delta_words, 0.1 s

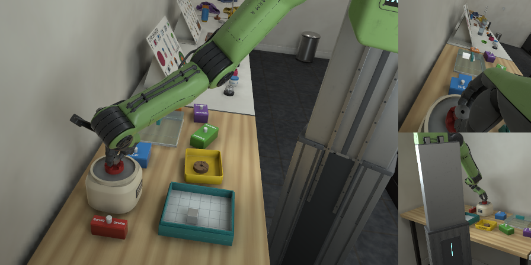R -171 540 685, -27 95 12, 33 -3 94, 22, tips 15 29 124, 24 66 125, 6 65 125, -10 43 56. Base. Camera 683, 5 54 84, 100 -10 0

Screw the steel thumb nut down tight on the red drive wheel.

R right 1 tipaway 1 cw 7 tipleft 3 close 15t501505499i500497499m500497499r500499500 B500500500
